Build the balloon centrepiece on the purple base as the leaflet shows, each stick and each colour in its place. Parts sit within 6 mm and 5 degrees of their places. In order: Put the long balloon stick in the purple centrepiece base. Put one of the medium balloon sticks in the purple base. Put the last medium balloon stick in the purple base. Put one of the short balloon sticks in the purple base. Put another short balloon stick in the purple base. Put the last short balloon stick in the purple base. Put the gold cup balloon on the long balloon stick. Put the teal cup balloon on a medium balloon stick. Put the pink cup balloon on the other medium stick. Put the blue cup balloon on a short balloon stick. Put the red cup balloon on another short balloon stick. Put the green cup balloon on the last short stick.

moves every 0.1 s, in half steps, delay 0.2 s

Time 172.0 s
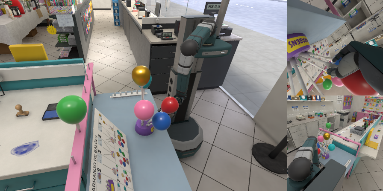C537 R533670427407489466532519407014t515526625i516567626m506543574e567578463

R536528526499496497500
R538526534498498492500
R538516546496500484500
R532502555495502478500
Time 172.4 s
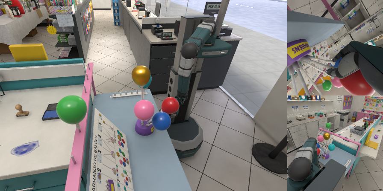C537 R539675431407491464534518408015t515526625i516568626m506543574e569584462

R525488559493506473500
R518476560491508469500
R513468555490510466500
R509462547489510468500
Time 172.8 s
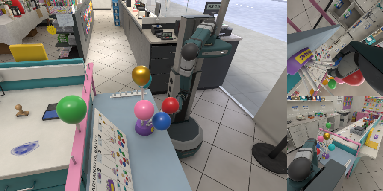C537 R545675441406504466534509406015t515526625i516568626m506543574e569582463

R503458542488512469500
R498454534485512470500
R495450527485512470500
R495448520484512472500
